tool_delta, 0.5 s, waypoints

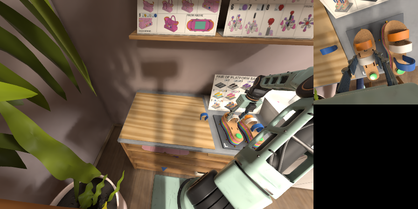R 530 584 445, -1 100 0, 99 1 -13, 60. Base. Camera 714, 0 72 70, 100 0 0

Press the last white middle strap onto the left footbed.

R500503501499500499492
